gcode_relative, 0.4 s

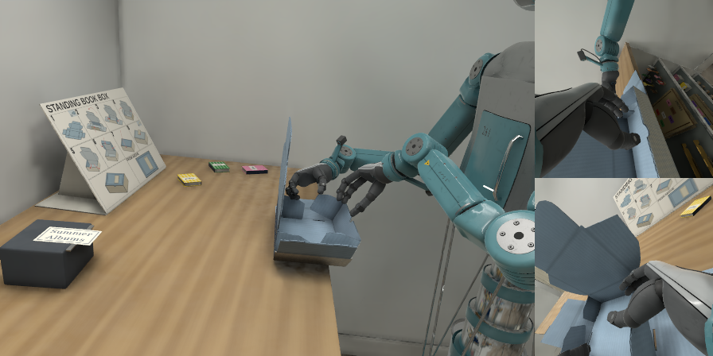R 512 -93 89, 0 98 -18, 97 -4 -23, 46, tips 15 16 124, 21 78 125, 4 77 125. L 417 -18 93, 50 4 -86, -28 95 -12, 46, tips 15 -16 125, 21 -77 125, 4 -78 125. Base. Camera 601 870 439, 2 -95 -32, -100 -5 8

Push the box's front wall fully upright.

T1 G91 G1 X0.0 Y0.0 Z0.0 A0.0 B0.0 C0.0 S49.6
T1 M100 (middle) 0.6 1.3 0.7
T2 G91 G1 X-36.8 Y-31.7 Z-30.0 A-2.0 B-6.7 C0.3 S46.2
